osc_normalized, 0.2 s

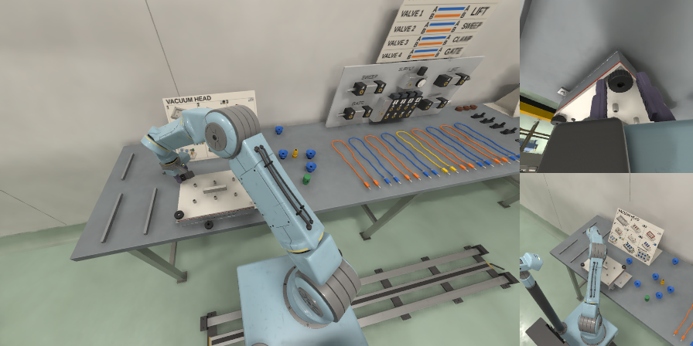R 523 393 77, 0 1 -100, 85 -52 -1, 39. Base. Camera 16 168 625, 65 -14 -75, -21 -98 0

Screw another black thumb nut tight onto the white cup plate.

[-0.010, -0.045, 0.000, -0.005, -0.001, 0.645, -0.07, 0.000, 0.000, 0.000]
